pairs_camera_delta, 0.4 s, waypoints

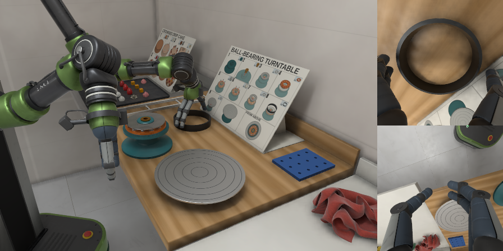R -170 91 645, 0 89 45, -26 -44 86, 29, tips 0 -24 146, 12 23 147, -12 23 147. L 16 -30 1173, 0 90 44, 54 -37 76, 126, tips 0 95 132, 12 -94 133, -12 -94 134. Base. Camera 522, 0 -89 -45

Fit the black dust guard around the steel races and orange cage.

R: position x=+0 y=+0 z=+0 grip=+1 thumb thumb_x=+0 thumb_y=+0 thumb_z=+0 index index_x=+0 index_y=+0 index_z=+0 middle middle_x=+0 middle_y=+0 middle_z=+0 | L: position x=+0 y=+4 z=+2 rotation rx=+0.0 ry=+0.1 rz=+0.0 grip=-1 thumb thumb_x=+0 thumb_y=-5 thumb_z=+4 index index_x=+0 index_y=+5 index_z=+4 middle middle_x=+0 middle_y=+5 middle_z=+4 | base forward=+0 left=+0 turn_left=+0.0
